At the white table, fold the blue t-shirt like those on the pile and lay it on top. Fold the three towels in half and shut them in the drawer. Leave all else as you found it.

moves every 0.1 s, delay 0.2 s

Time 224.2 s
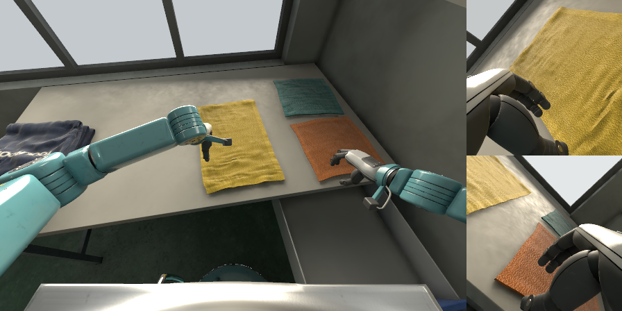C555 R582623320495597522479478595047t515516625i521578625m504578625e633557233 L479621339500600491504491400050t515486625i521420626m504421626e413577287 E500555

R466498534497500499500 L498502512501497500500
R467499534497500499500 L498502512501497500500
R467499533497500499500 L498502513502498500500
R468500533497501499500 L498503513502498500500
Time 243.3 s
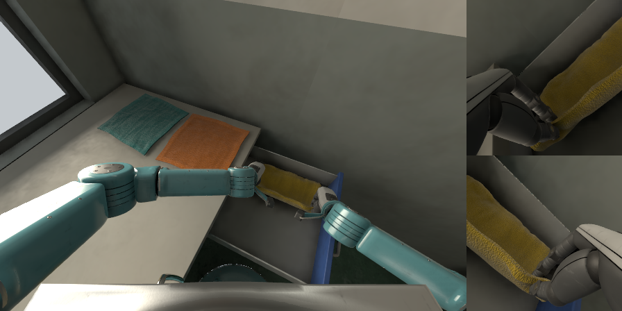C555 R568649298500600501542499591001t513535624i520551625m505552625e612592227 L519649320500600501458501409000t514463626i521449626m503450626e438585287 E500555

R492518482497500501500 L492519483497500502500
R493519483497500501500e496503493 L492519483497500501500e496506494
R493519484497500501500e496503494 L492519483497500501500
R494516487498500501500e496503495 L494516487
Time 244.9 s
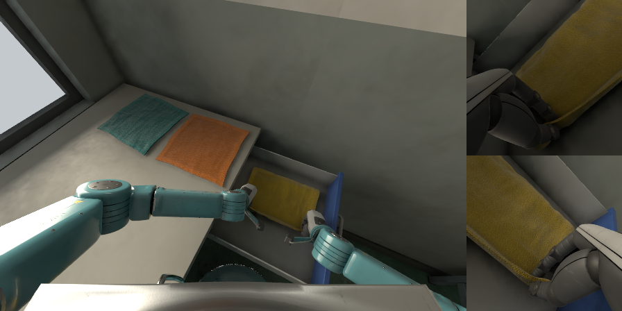C555 R562664285497600493542507591009t515535624i521556626m504560626e608595220 L513664307497600493458493410006t514464624i522444626m504443625e434591281 E500555

R496499494498500501500t500493500i500508500m500508500 L497498494498500501500t501507499i499491499m500491499
R497498493497500501500 L497498493497500501500t500501500
R497498493497500502500 L497498493496500501500
R497497493496500502500 L498497493496500502500m500499500
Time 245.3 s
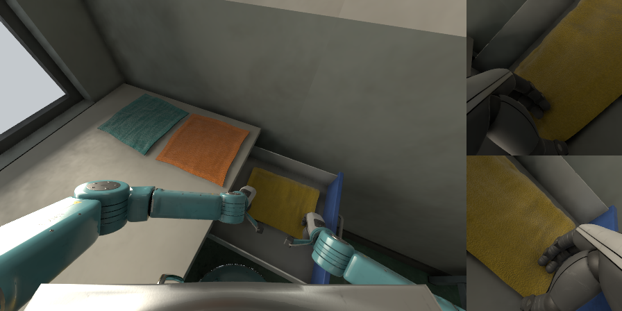C555 R560663282496600491541509591048t515515624i521578625m504578625e608595219 L511663305496600491458490410048t515485624i521422625m504424625e433591281 E500555

R496497492496500502500 L497497492496500502500
R496498491496500502500 L496498490496500502500
R495498489496500502500 L494498489497500502500
R495498489497500501500 L494498489497500501500
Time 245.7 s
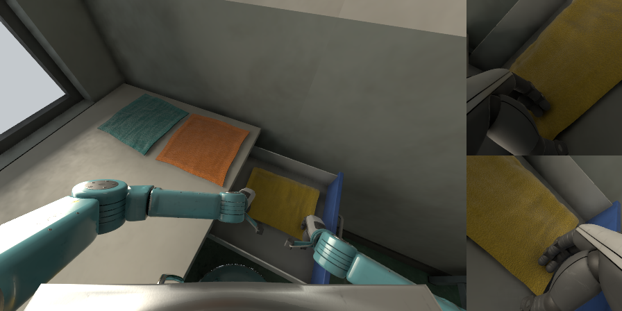C555 R559662279493599486541516590049t515515625i521579626m504578625e609594219 L510662301494599485458484410049t515485625i521421625m504422625e432591281 E500555

R495498489498500501500 L495498489497500501500
R496495492498500501500 L497496491
R498488497500500500500 L499488496501500500500e497495504
R501480503503500498500 L501480503503500499500
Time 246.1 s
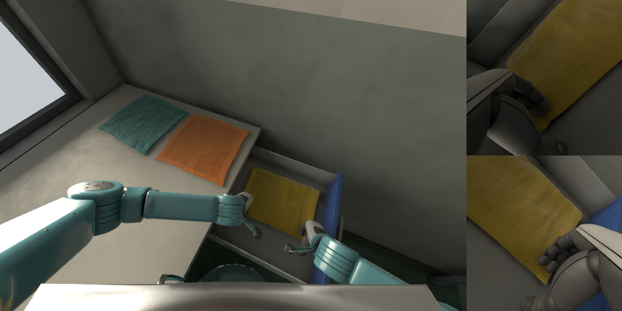C555 R557661274491598482541520589049t515515625i521579626m504578625e609594217 L508661296492598481459480411049t515485625i521421625m504422625e430591280 E500555

R506470512506500497500e507495506 L505470513505500498500
R510463521508500496500e510494512 L510463522507500497500
R515462532508500496500 L515462532509500496500
R518465539508500496500 L518464538509500496500
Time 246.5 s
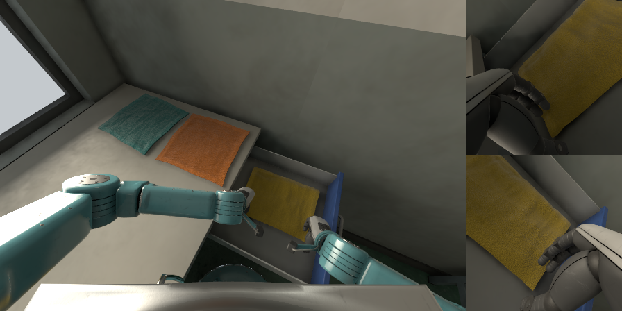C555 R558651277494599488541514590049t515515625i521579626m504578625e611593218 L509651300494599487458486410049t515485625i521421625m504422625e429588283 E500555

R519470542507500497500 L519470542507500497500e514482515
R519476542505500498500 L520475543505500498500e517482515
R516483536 L517482537e516486511
R512489527 L512490526501500499500e513491507
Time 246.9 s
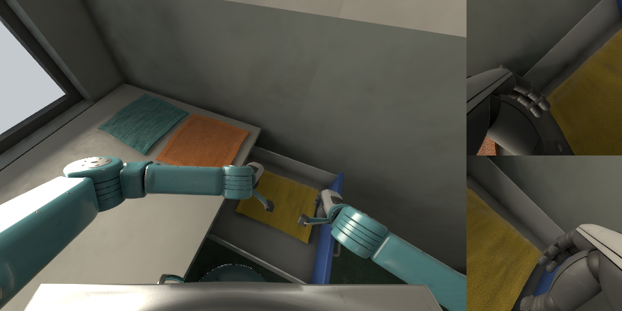C555 R566637294499600499542502591049t515515625i521579626m504578625e614590226 L517637317499600498458498409049t515485625i521421625m504422625e433582289 E500555

R507494514 L506495513
L502498504
hold
hold
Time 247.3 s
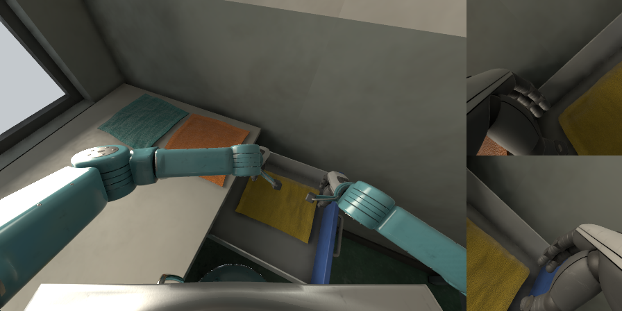C555 R570633304499600500542501591049t515515625i521579626m504578625e616588233 L522633326500600500458500409049t515485625i521421625m504422625e438577292 E500555

hold
hold
R499501499 L500501500
hold
L500501500
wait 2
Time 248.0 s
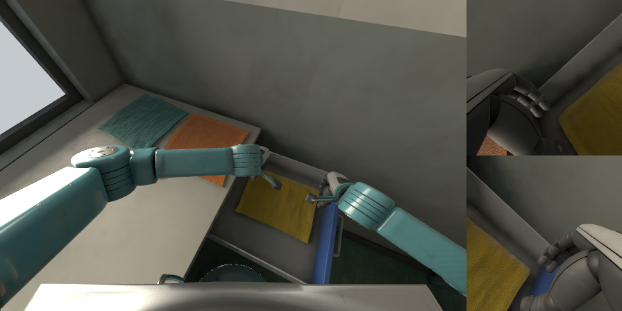C555 R570633303499600500542501591049t515515625i521579626m504578625e616588232 L522633326500600500458500409049t515485625i521421625m504422625e438578292 E500555

R495494509501500499500 L494492504
R490488519502500499500 L487484509
R484483529503500498500 L479478514
R478482534503500498500 L474476518500499500500
R472486531 L471482520
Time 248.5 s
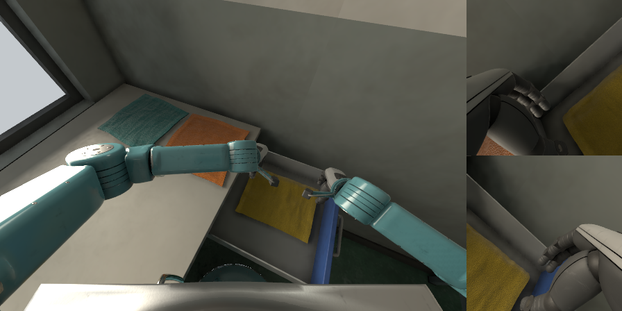C555 R568631307500600501542499591049t515515625i521579626m504578625e613591236 L519630328500600500458500409049t515485625i521421625m504422625e436576293 E500555

R469492525501499499500 L469490520
R466497520e469510529 L467497520e474490500
R464499519e468508528 L466499520
R462500519e466506526 L464500521
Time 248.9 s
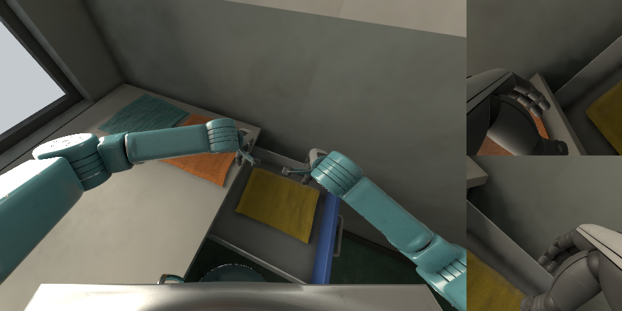C555 R557625320502600504541496591049t515515625i521579626m504578625e600597250 L507622336500600500459500409049t515485625i521421625m504422625e425571294 E500555

R461500519499500501500 L463501521500499500500
R460500518 L462501522
R459501518 L461502523
R459501519499500501500 L460502523
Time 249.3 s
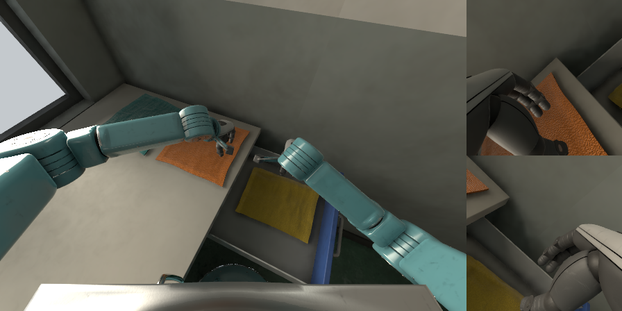C555 R541625328502600503541496591049t515515625i521579626m504578625e586600262 L492622345500600500459500409049t515485625i521421625m504422625e414567293 E500555

R457501519 L459502522
R456501518e462491520 L457503523
R454501518500499501500 L455504524
R453501519 L454505524e487491496
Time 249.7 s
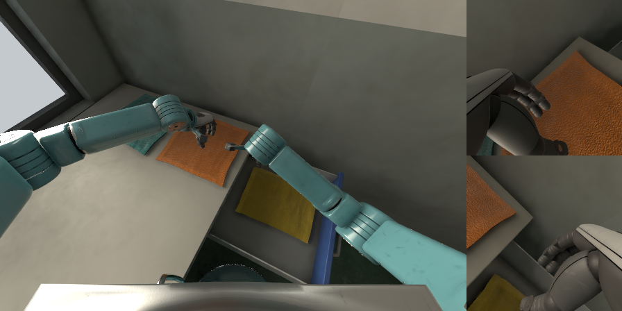C555 R523625336501600501541498591049t515515625i521579626m504578625e568599271 L475623354500600500459500409049t515485625i521421625m504422625e405565290 E500555

R454501518499500501500e463478521 L455505523
R462501515e473476521 L463504519
R474501511e483480516 L474504513
R487501505 L487502507
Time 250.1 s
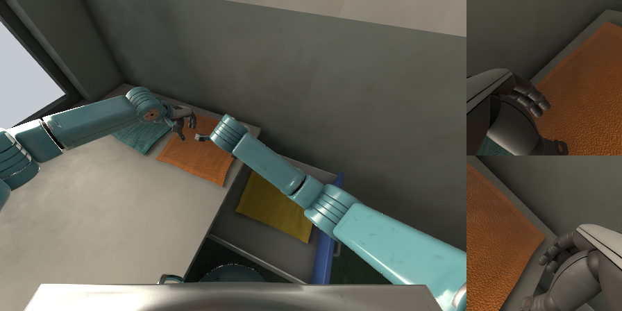C555 R503626344501600500541499591049t515515625i521579626m504578625e551592279 L455625365500600500459500409049t515485625i521421625m504422625e400561288 E500555

hold
hold
hold
hold
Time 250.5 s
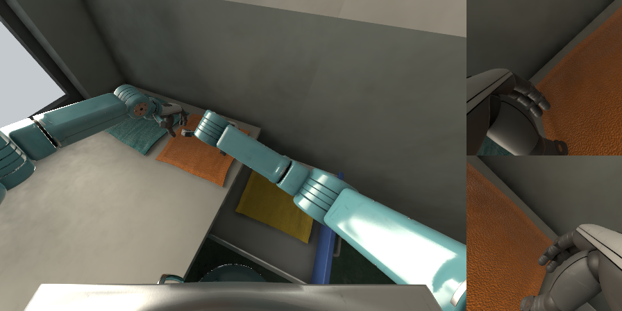C555 R496626347500600500541499591049t515515625i521579626m504578625e546587283 L448626368500600500460500409049t515485625i521421625m504422625e399561287 E500555

hold
hold
R501500501 L501500500
hold
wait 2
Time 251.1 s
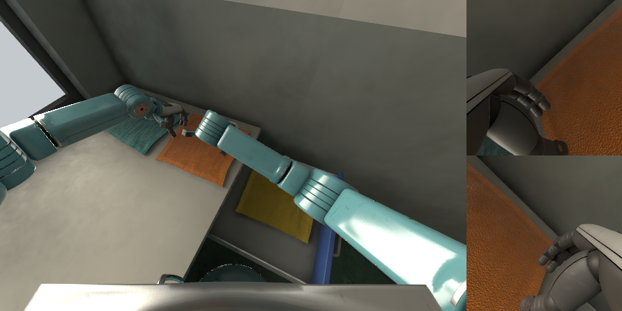C555 R496626347500600500541500591049t515515625i521579626m504578625e547587283 L448626368500600500460500409049t515485625i521421625m504422625e399561288 E500555

R500504500 L499504500
R500509500e503499502 L499509500
R500514500500499500500e504497504 L499514501
R500516501e504496504 L499516501
R500514500e503497503 L499514501
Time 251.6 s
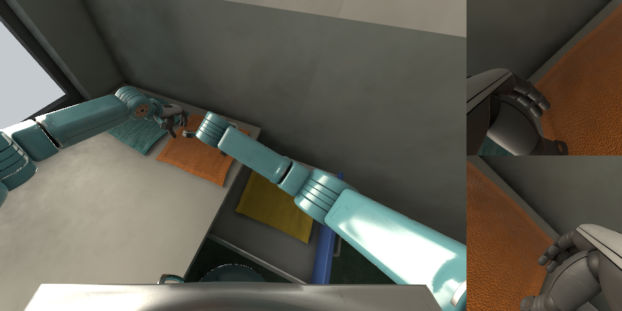C555 R496628347500600500541500591049t515515625i521579626m504578625e547587284 L448628368500600500460500409049t515485625i521421625m504422625e400562288 E500555

R501510500499500500500e502498503 L498511500500499501500
R500505500e501499502
L500501500
hold
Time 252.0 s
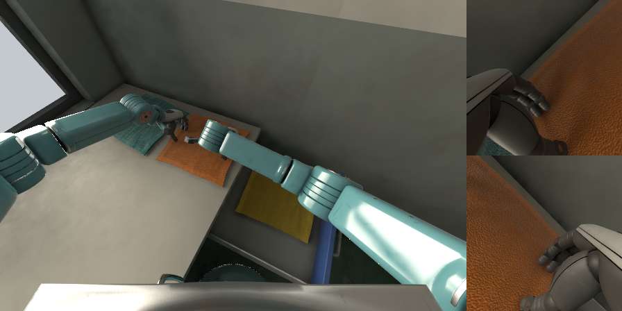C555 R496634347500600500540500592049t515515625i521579626m504578625e549586285 L448634369500600500460500408049t515485625i521421625m504422625e402564288 E500555

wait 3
R500501500 L500501500
R500502500 L500502500
R500503500 L500503500
R500503500 L500503500
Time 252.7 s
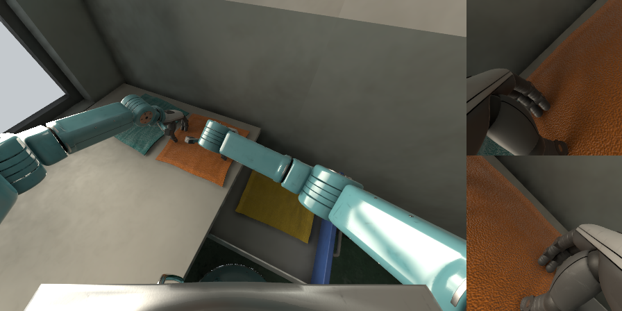C555 R496634347500600500540500592049t515515625i521579626m504578625e549585285 L448634369499600500460500408049t515485625i521421625m504422625e402565288 E500555

R500504500 L500504500
Rt500501500i500499500 L500504500
Li501501500
R500504500 L500504500
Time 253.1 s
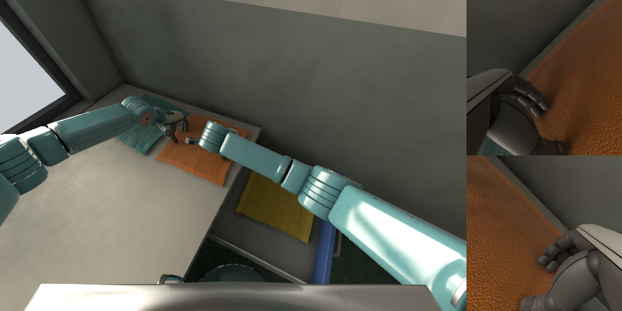C555 R496635348500600500540500592049t515515625i521579626m504578625e548586285 L448635369499600500460500408049t515485625i521421625m504422625e402565288 E500555

Lt500499499
hold
Lm500499501
Rt500502499m501500500
Lt500499500
Rm501500501
Li500499501
Rt500505501i500495500m500496501 Lt500495500i500505500m500505500
Rm500495500
Ri500495500 Li500506500m500505500
R500503499t500505500i500495500m500495500 L499504499499500500500t500496501i500505500m500505500
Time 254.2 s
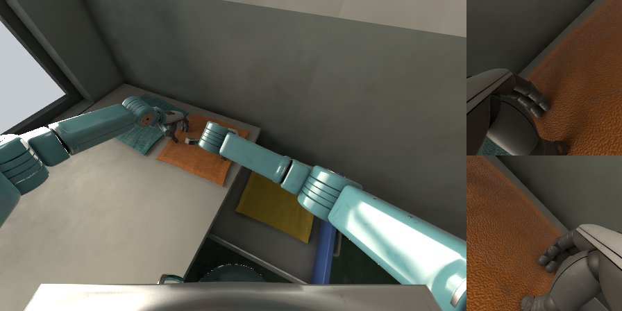C555 R496635348500600500540500592046t515516624i521578626m505577625e548586285 L448635369499600501460500408047t515484624i521423626m504423625e402565288 E500555

Rt500505500i500494500m500495500 Li500505500m500505500
Rt500505500i500494500 L499505499t500497500i500506500m500505500
Rt500505500i500494500m500495500 Lt500495500i500506500m500505500
R500504500t500506500i500494500 L499504499t500494500i500505500m500505500
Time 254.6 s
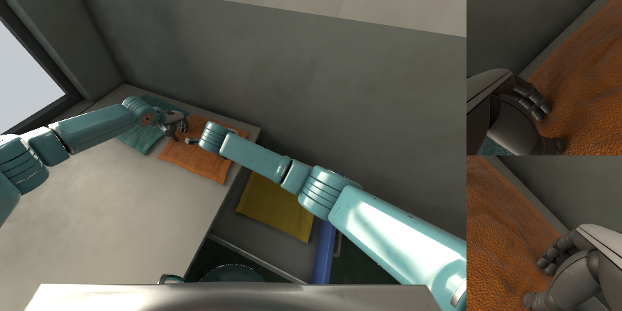C555 R496635348500600500540500592035t515521625i521571626m505571625e548586285 L448635369500600500460500408036t515480625i521429626m504429625e402565288 E500555

Rt500506500i500494500m500496501 Li500506500m500504500
Rt500507500i500494500m500496501 Lt500495500i500506500m500504500
R501504500t500507499i500494499m500495500 Lt500494500i500506500m500504500
Rt500506500i500493500m500495500 Lt500494500i500506500m500504501
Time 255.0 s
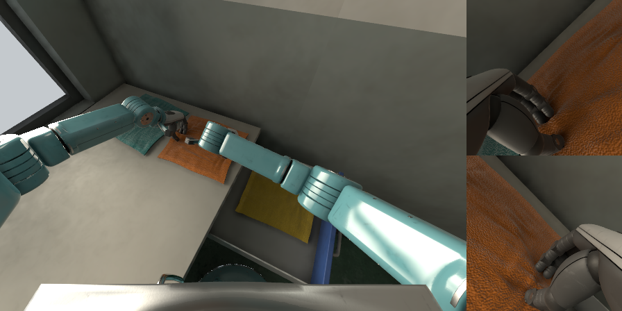C555 R496635348500600500540500592025t515526625i521565626m505566625e548586285 L448635369500600500460500408026t515476625i521435626m504435625e402565288 E500555

Rt500506500i500494500m500495500 Lt500494500i500506500m500504501
Rt500505500i500495500m500495500 Lt500494499i500506499m500505500
Rt500507499i500493499m500495500 Lt500494500i500507500m500506500
Ri500493499m500494500 Lt500494500i500506500m500506500
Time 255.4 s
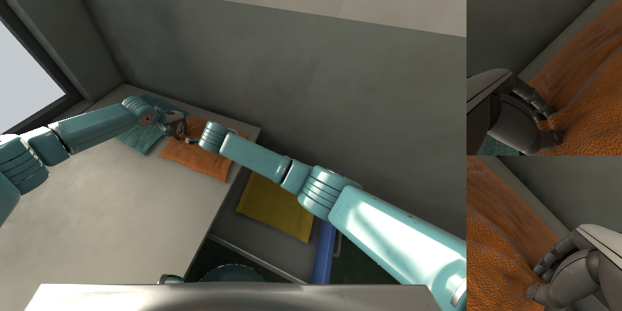C555 R496635348500600500540500592013t515531625i521558626m505560625e548586285 L448635369500600500460500408015t515470625i521442626m504440626e402565288 E500555

Rt500503499i500493499 Lt500494500i500506499m500505500
R501504500i500493499m500494499 Lt500497499i500508498m500506500
Ri500499499m500494499 Li500505499m500506500
R500504499 Li500504499m500506499
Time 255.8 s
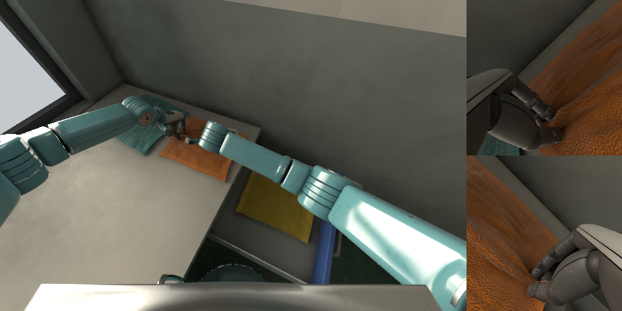C555 R496635348500600500540500592006t515533625i521554626m505555626e548586285 L448635369500600500460500408007t515468626i521446627m504446626e402565288 E500555

Rm500495500 Lt501490498i499506498m500502498
Rt500506499i499496499m500500499 Lt502482495i499510496m500503497
Rt501513496i499491497m500498498 Lt503475492i498514494m500505496
Rt502521493i498486495m500495497 Lt503474491i498515493m500506496
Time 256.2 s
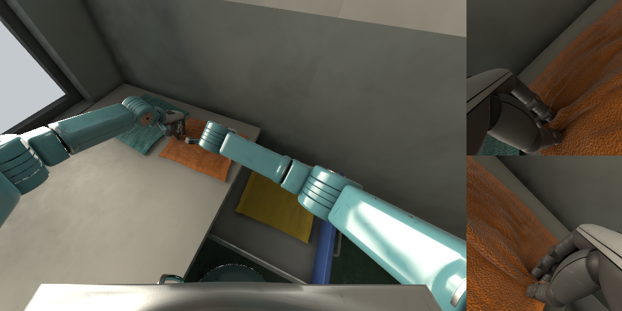C555 R496635348500600500540500592005t515532625i522554626m505550625e548586285 L448635369500600500460500408006t514470625i522448626m504450626e402565288 E500555

Rt502523492i499485494m500494497 Lt504476492
Ri499486494
Rm500494497 Lm501507497
R501504500 Li498514494
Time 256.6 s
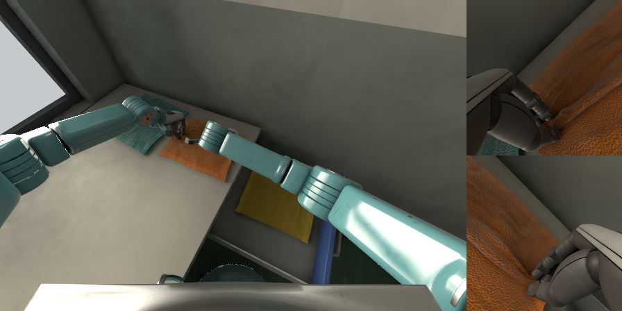C555 R496635348500600500540500592002t515534625i521552625m504551625e548586285 L448635369500600500460500408001t513465625i521450625m504449625e402565288 E500555

hold
L499504500
Rm501494497
hold
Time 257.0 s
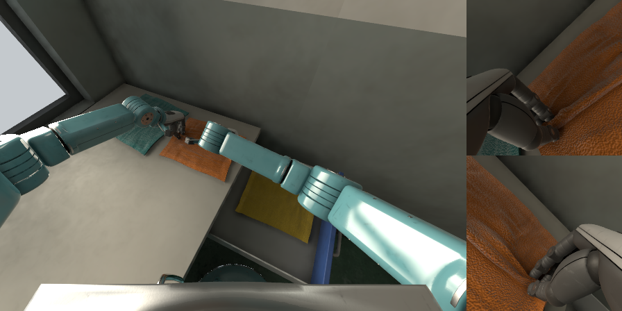C555 R496635348500600500540500592002t515534625i523551625m504550625e548586285 L448635369500600500460500408001t513465625i519450625m504448625e402565288 E500555

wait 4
R501497500501500499500e504497503 L498496500500500499500
R502488499502500499500e508492508 L498488500501500499500
R502477499503500499500i497486494e510485513 L499477500503500499500
R502470498503500499500e509484513 L499469499503500499500
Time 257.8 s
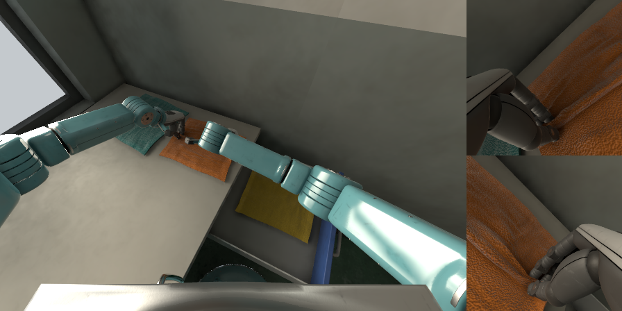C555 R496634347500600500540500592002t515534625i523551625m504550625e549585285 L448634369500600500460500408001t513465625i518450625m504448625e402565288 E500555

R502467499502500498500t502522492e506486511 L499466499502500499500
R501467499 L499466500502500499500
R502468500501500499500 L500467500502500499500
R504471499502500499500 L502470499502500499500
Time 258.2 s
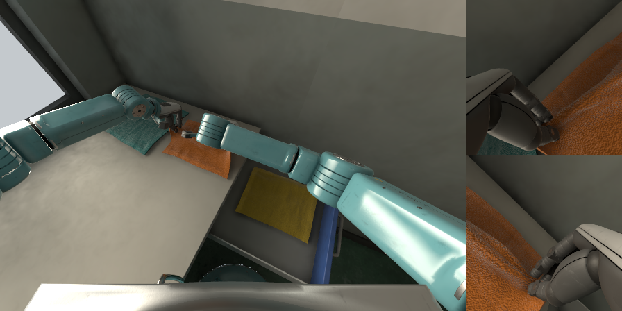C555 R497623347502600505540495592002t515535625i522551626m504551625e552580290 L448623368502600504460504408001t513465625i518450625m504448626e397560286 E500555

R509474496503500498500 L507473497503500499500
R514477494503500498500 L512475495503500499500
R521479491503500499500 L520478492503500499500
R526482490503500499500e526497502 L525481490503500499500
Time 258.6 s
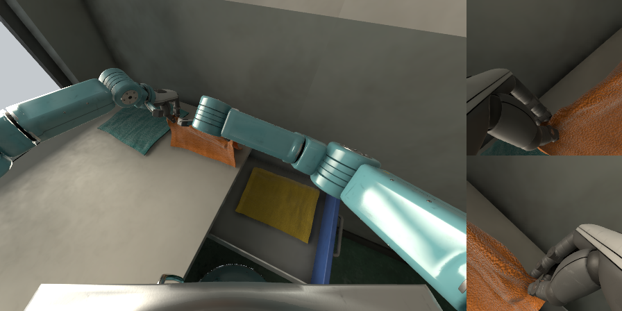C555 R499610346504600508540491591001t515535625i522551626m504551625e554576293 L450610368504600507460508409001t513465625i518450625m504448626e394556285 E500555

R524487491502500498500m501493496 L523486491503500499500
R518492493 L517490493502500499500
R509496496 L508496496m500508496
L502499499
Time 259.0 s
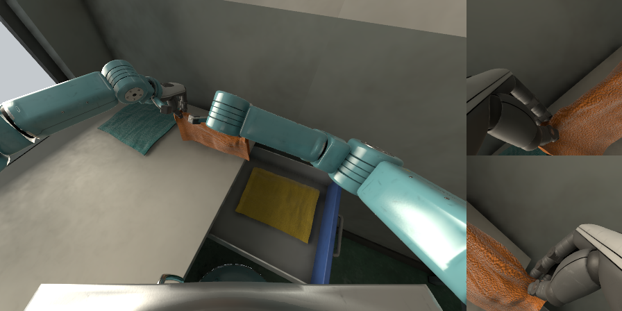C555 R508602343505599512539487591001t515535625i522552626m504551625e564575294 L459602364505599511460513409001t513465625i518450625m504448626e394555286 E500555

hold
R500501500 L499500501
R500501500501500500500
hold
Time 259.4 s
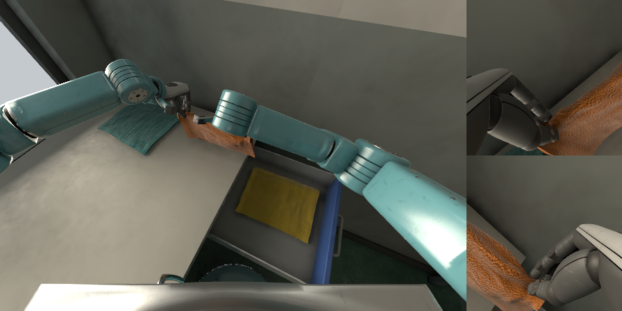C555 R510601342506599512539487591001t515535625i522552626m505551625e566575293 L462601363506599512461513409001t513465625i518450625m503449626e395555286 E500555

hold
hold
hold
hold
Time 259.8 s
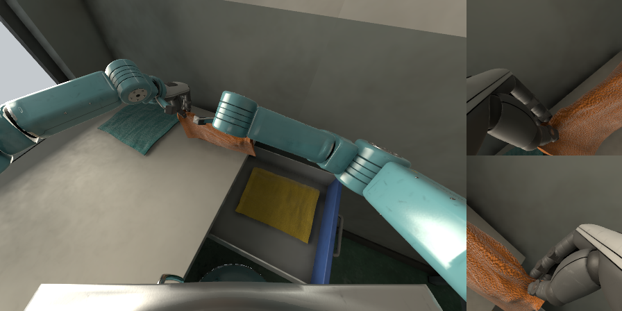C555 R510601342506599513539486591001t515535625i522552626m505551625e566575293 L462601363506599512460513409001t513465625i518450625m503449626e395555286 E500555

hold
hold
hold
hold
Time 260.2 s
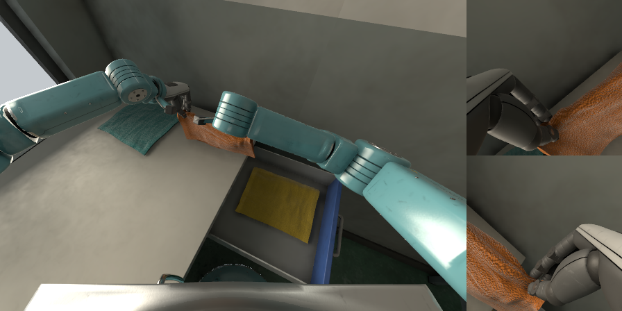C555 R510601342506599513539486591001t515535625i522552626m505551625e566575293 L462601363506599512460513409001t513465625i518450625m503449626e395555286 E500555

hold
hold
hold
hold
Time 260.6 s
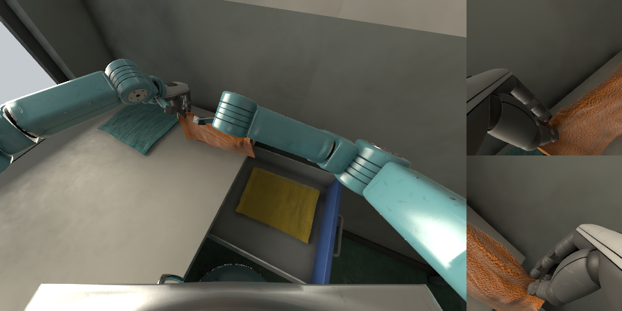C555 R510601342506599513539486591001t515535625i522552626m505551625e566575293 L462601363506599512460513409001t513465625i518450625m503449626e395555286 E500555

hold
hold
hold
hold
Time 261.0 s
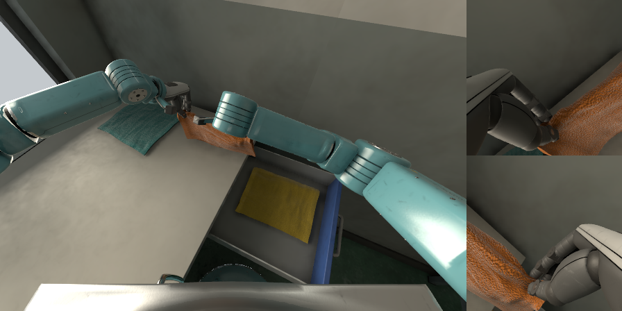C555 R510601342506599513539486591001t515535625i522552626m505551625e566575293 L462601363506599512460513409001t513465625i518450625m503449626e395555286 E500555

hold
hold
R507500499 L506500500
R515500497 L515500498
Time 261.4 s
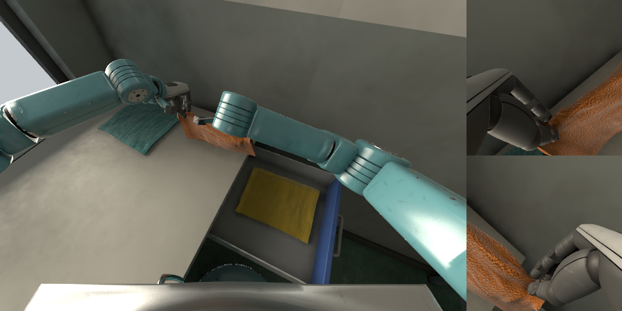C555 R510601342506599513539486591001t515535625i522552626m505551625e566575293 L462601363506599512460513409001t513465625i518450625m503449626e395555286 E500555

R524501496 L524500497e512500509
R529501495500501500500 L528500496e515500511
R530501495 L531500496501501500500
R530501495 L531501496
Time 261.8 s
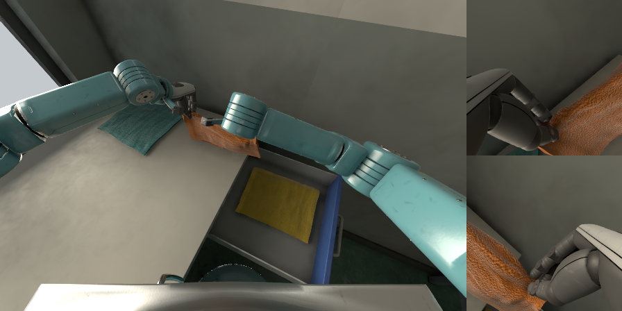C555 R516601341506599513539486591001t515535625i522552626m505551625e572576292 L468601362506599512461513409001t513465625i518450625m503449626e398556289 E500555

R530501494 L530501495
R530501494e528498490 L530501495
R530502494500501500500e528497489 L530501495
R530502494e527497487 L530502494500501501500
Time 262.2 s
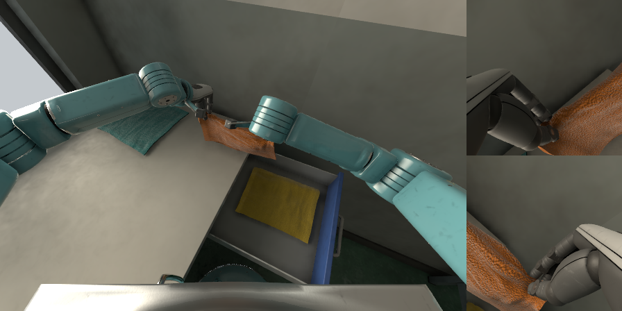C555 R529601338505599513540486590001t515535625i522552626m505551625e584577288 L481601360506599513460514410001t513465625i518450625m503449626e406557293 E500555

R529502493 L529502494
R529502493 L529501494
R529502493 L529502493
R529503493500501500500 L529503493
